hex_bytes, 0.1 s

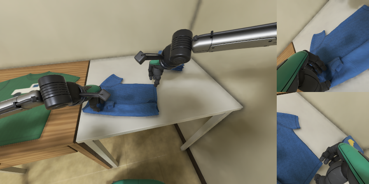R 71 315 358, 0 100 -1, -22 1 98, 34, tips 15 22 124, 21 72 126, 4 72 126, -13 72 122, -28 75 110. L -169 371 263, 0 100 0, -4 0 -100, 26, tips 15 -26 124, 21 -67 125, 4 -68 126, -12 -68 121, -28 -70 109. Base. Head 0 34. Camera 407, 0 74 68, 100 0 0

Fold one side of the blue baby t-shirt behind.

800800800800800800A4180080080080080080080080080080080080080080080080180381B800800800BAE800800800800800800800800800800800800800800800800800800800800
